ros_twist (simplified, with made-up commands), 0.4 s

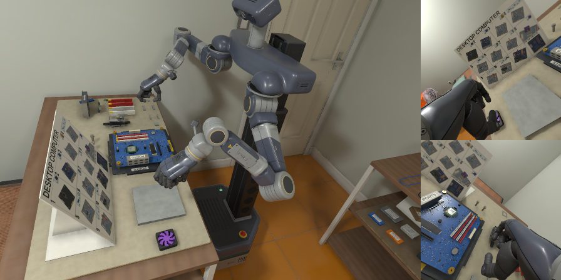R 415 -189 183, 0 0 -100, 100 0 0, 17, tips 17 24 106, 17 70 108, 7 43 74, -10 40 66, -21 39 59. L 432 351 182, 0 0 -100, -100 1 0, 10, tips 18 -29 107, 17 -64 108, 6 -44 74, -10 -40 66, -22 -39 59. Base. Camera 591 921 797, -35 -73 -58, -93 33 14

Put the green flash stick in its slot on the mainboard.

right_twist: {linear: {x: 0.000, y: 0.000, z: 0.000}, angular: {x: 0.00, y: 0.00, z: 0.00}}
right_gripper: {position: 0.017}
right_thumb: {thumb_x: 0.000, thumb_y: 0.000, thumb_z: 0.000}
right_index: {index_x: 0.000, index_y: 0.000, index_z: 0.000}
right_middle: {middle_x: 0.000, middle_y: 0.000, middle_z: 0.000}
right_ring: {ring_x: 0.000, ring_y: 0.000, ring_z: 0.000}
right_little: {little_x: 0.000, little_y: 0.000, little_z: 0.000}
left_twist: {linear: {x: 0.000, y: 0.000, z: 0.000}, angular: {x: 0.00, y: 0.00, z: 0.00}}
left_gripper: {position: 0.010}
left_thumb: {thumb_x: 0.000, thumb_y: 0.000, thumb_z: 0.000}
left_index: {index_x: 0.000, index_y: 0.000, index_z: 0.000}
left_middle: {middle_x: 0.000, middle_y: 0.000, middle_z: 0.000}
left_ring: {ring_x: 0.000, ring_y: 0.000, ring_z: 0.000}
left_little: {little_x: 0.000, little_y: 0.000, little_z: 0.000}
cmd_vel: {linear: {x: 0.012, y: -0.012}, angular: {z: -0.280}}
